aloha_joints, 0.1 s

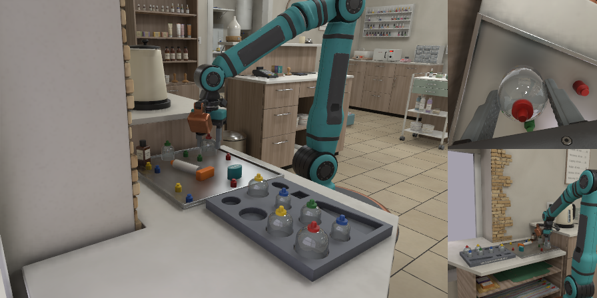R joints 3 -9 130 0 59 -51, 505 -20 764, 0 0 -100, -74 67 0, 57. Camera 903 1016 1096, -38 -87 -30, -92 40 2
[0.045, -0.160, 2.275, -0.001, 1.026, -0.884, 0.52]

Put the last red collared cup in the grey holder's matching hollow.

[-0.022, -0.174, 2.233, 0.000, 1.083, -0.817, 0.43]
